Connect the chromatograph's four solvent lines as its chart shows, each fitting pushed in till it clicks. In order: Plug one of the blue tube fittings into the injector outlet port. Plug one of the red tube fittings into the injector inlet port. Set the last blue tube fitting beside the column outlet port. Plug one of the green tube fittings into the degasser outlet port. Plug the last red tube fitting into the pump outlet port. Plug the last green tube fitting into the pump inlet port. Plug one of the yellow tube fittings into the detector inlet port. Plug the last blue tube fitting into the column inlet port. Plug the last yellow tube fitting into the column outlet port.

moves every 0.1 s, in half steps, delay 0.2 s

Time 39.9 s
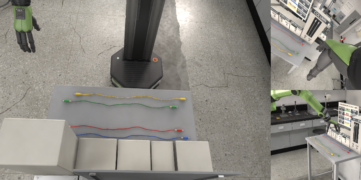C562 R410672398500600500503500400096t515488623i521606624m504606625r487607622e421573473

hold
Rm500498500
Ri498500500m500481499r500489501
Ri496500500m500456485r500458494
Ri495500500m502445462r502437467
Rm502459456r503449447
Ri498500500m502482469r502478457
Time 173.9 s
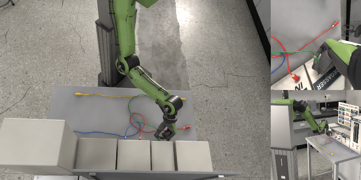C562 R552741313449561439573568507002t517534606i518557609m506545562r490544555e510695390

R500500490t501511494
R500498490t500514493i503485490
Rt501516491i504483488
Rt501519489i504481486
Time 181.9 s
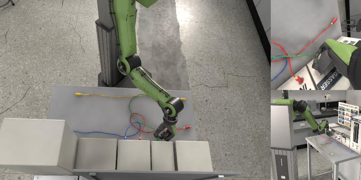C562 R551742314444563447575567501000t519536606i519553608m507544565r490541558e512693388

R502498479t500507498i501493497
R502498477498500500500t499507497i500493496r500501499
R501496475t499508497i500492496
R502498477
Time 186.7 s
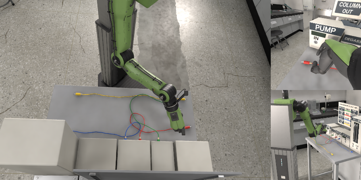C562 R584742332548588500506497400014t517526607i517568607m506543574r490540566e503703405

R500504500502502498500
R500502500
hold
hold
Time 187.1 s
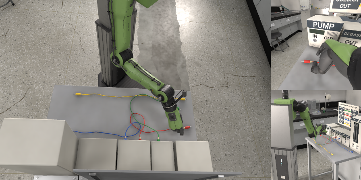C562 R584744332552585500502499400014t517526607i517568607m506543574r490540566e502703406

R510506500
R519514502500498498500
R529520502500496498500
R531524502500496500500
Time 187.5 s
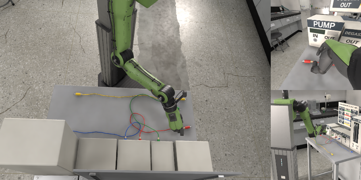C562 R585745332552585501502499400014t517526607i517568607m506543574r490540566e503703406

R529524502502496500500
R523524502500496500500
R516518501
R508516500500498500500
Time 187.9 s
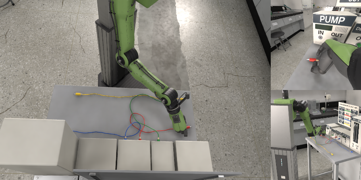C562 R591750333553585503505500400014t517526607i517568607m506543574r490540566e509703406

R502508500
hold
hold
hold
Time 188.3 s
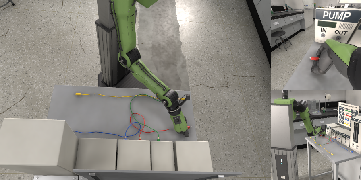C562 R593753333553585503507500400014t517526607i517568607m506543574r490540566e512702406

Rt500504500i500496501
Rt500505500
Ri500495500
Ri501494500
Rt500501500i501494500
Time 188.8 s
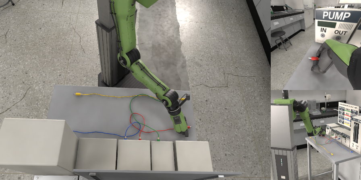C562 R593753333553585503507500400008t517531607i517564608m506543574r490540566e511702406

Rt500501500i501494500
Rt500502500i500494500
Rt500503500i500494500
Ri500499499
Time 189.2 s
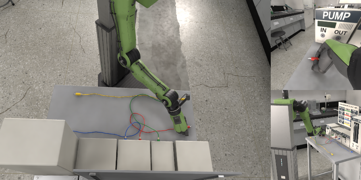C562 R593753333553585503507500400003t517532607i519558608m506543574r490540566e511702406

Rt501508495i502491494m500500499r500500499
Rt502517490i504484488m500500497r500500497
Rt502520487i504481486
Rt501515491i503484490m500500497r500500497
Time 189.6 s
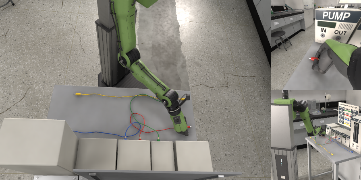C562 R593753333553585503507500400001t518533607i519556608m506543574r490540565e511702406

Rt501512493i503487492m500500497r500500497
Rm500500497
Rm500500497r500500497
hold
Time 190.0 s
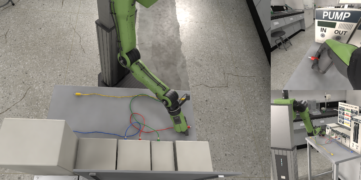C562 R593753333553585503507500400001t518534606i518556609m506543570r490541561e511702406

R500498500m500500497r500501497
R500488500
R500478500500502500500m500500497r500501498
R500472498505508497500
R497472496509514494500
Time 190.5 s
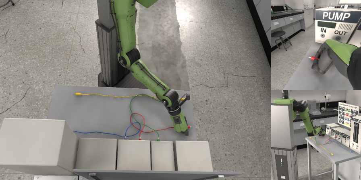C562 R593752333553585503507500400001t518534606i518556609m506544566r490541558e511702406

R495466493515520491500m500501499r500501499
R494460489516524491500
R493458487518528488500
R491464487518530488500
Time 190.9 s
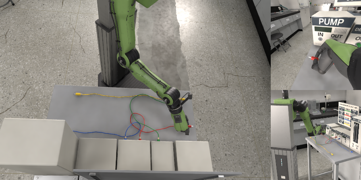C562 R592746332556582504498506400001t518534606i518556609m506544564r490542556e510702405

R487472486518530490500
R487476486518530490500
R487480488518530490500
R488484490518530490500
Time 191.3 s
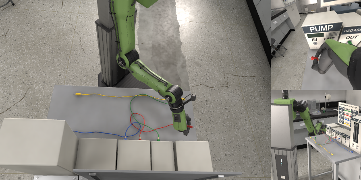C562 R591738329563577502478520404001t518534606i518556609m506544563r490543556e510701402

R487488488516532491500
R486490491516532491500
R486494491517532493500
R486496493517532493500
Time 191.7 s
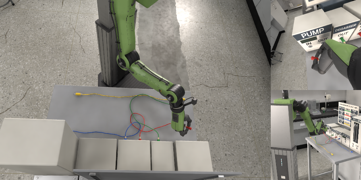C562 R588734327569573497460534415001t518534606i518556609m506544563r490543556e511700400

R486498493517532493500
R486498493515532493500
R489500494515532493500
R489502494515532493500
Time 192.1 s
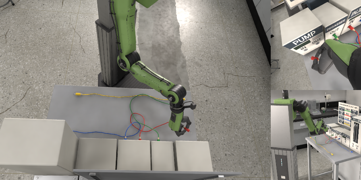C562 R585733325571569489444547431001t518534606i518556609m506544563r490543556e511699398

R489504496515532493500
R487504496513532493500
R487508496513534495500
R487508496513534495500
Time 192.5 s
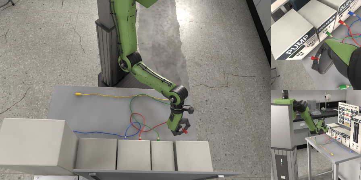C562 R583734323571567480433556452001t518534606i518556609m506544563r490543556e513698396

R489510496513534495500
R491514498513534495500
R489518498511532496500t500511494m500501499
R489520496511532496500
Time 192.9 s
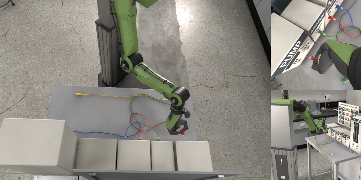C562 R580735322568567469427563475001t518534606i518556609m506544563r490543556e515697395

R489520496510528498500
R491518496508524498500
R493516495506516499500
R495512497504512499500
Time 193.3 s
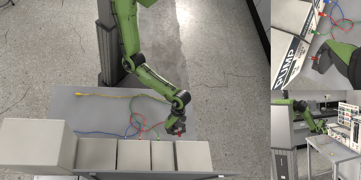C562 R578739321562568460425566497002t518534607i518556609m506545562r490543556e517696394

R498508498502508500500
hold
hold
R500500500
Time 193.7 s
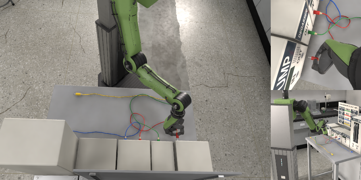C562 R577742320558569456426567507002t518534607i518556609m506545562r490543556e519695393

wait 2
R498498492
R499496484498500500500
R498494482
R499496484498500500500
R499496486
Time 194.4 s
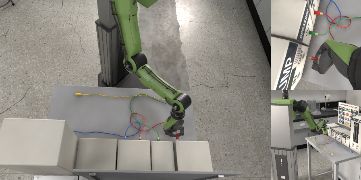C562 R577742318558568456426567506002t518534607i518556609m506545562r490543556e519694392

R500498488498500500500
R500502492
R500506492
R500504492
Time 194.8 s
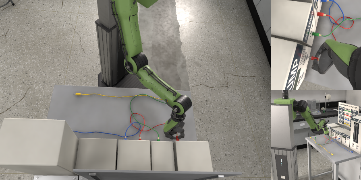C562 R576741315558568455426567506002t518534607i518556609m506545562r490543556e520693390

R500502492500502502500
R500498490502502502500t500513493i503486490
R500498488502502502500t501515491i504483488
R499498484502502502500t501518489i504481486
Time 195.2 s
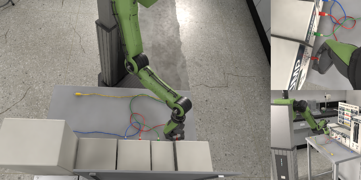C562 R576742313557568455426567506002t518534607i518556609m506545562r490543556e521692389

R501498484502504502500t503520488i505479484
Rt504522486i506477482
R500500492t505524484i506476479
hold
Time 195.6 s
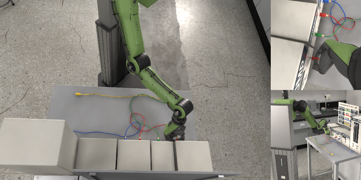C562 R576742312556570455425565508001t516534606i519556609m506545562r490543556e522690387

hold
R499500496t502513493i503486491
R500500500t500499500i500499500
Rt500498500i500501500
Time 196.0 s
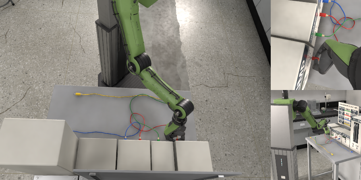C562 R577742312555570455425565509001t516535606i518556609m506545562r490543556e523690387

Rt500497500i499503500
R503500504498498498500t500496500i499504500
R504502509498496498500t500498500i500503500
R504506518495494495500t501501500i500503499m500499505r500498504
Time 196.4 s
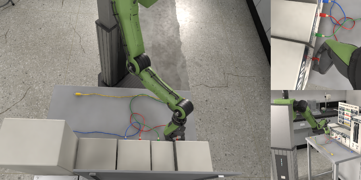C562 R576742311555570455425565509005t516532606i518558609m506545562r490543556e522690387

R502506522493492493500m500499506r500499505
R502506522493492493500t501502500m500500506r500499505
R503502516495494495500t501501500m500500506r500499506
Rm500499505r500499505
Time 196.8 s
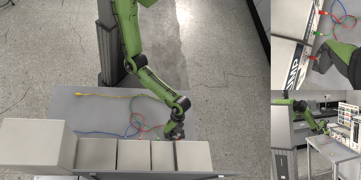C562 R577743315561565454427569501006t517532606i518562608m506544568r490541560e518694392

R501500504m500499504
Rm500500502r500500502
Rm500500502
R500500500m500500501
Rt500504500i500495500
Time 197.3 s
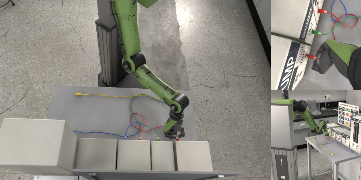C562 R577743317562564454428569500005t517533606i518562608m506544574r490540566e517695393

hold
Rt500504500i501494500
Ri501494500
Ri501494499
Rt500501500i500499499
